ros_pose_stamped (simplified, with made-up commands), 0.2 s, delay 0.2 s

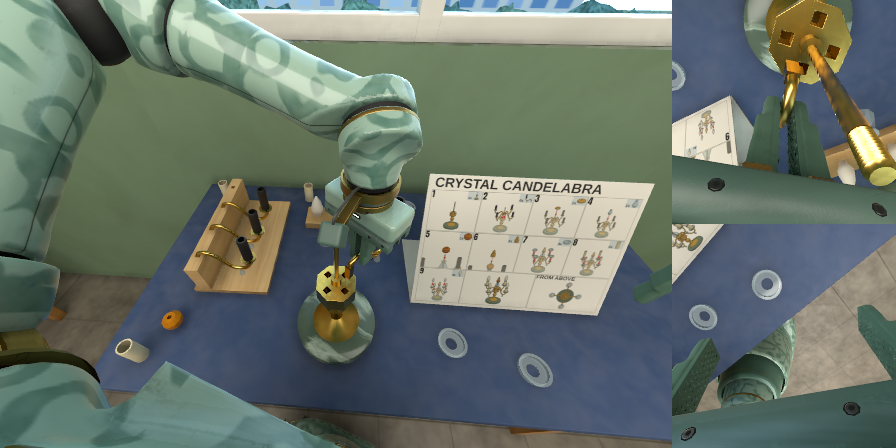R 409 -341 279, 1 0 -100, -20 -98 0, 110. L 380 72 239, 0 0 -100, 39 92 0, 8. Base. Head 21 48. Camera 151 28 564, 63 24 -74, 36 -93 0
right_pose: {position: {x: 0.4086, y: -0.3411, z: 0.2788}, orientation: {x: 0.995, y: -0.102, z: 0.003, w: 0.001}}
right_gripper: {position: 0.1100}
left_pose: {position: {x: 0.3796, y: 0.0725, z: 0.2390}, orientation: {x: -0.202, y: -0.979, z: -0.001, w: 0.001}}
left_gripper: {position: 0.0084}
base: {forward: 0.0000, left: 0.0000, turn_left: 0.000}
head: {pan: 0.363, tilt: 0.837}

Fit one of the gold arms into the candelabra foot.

right_pose: {position: {x: 0.4085, y: -0.3409, z: 0.2788}, orientation: {x: 0.995, y: -0.102, z: 0.003, w: 0.001}}
left_pose: {position: {x: 0.3789, y: 0.0720, z: 0.2341}, orientation: {x: -0.227, y: -0.974, z: 0.003, w: -0.001}}
left_gripper: {position: 0.0000}
base: {forward: 0.0000, left: -0.0001, turn_left: 0.000}
